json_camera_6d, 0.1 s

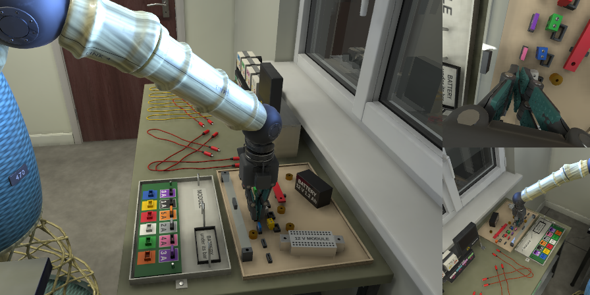R 85 148 874, 0 86 52, 99 -8 13, 5. Base. Camera 620, 0 -86 -51
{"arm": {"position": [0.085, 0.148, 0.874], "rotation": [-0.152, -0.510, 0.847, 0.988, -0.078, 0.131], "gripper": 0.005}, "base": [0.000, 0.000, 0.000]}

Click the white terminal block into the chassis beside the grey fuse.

{"arm": {"position": [0.086, 0.153, 0.877], "rotation": [-0.152, -0.509, 0.847, 0.988, -0.077, 0.131], "gripper": 0.000}, "base": [0.000, 0.000, 0.000]}
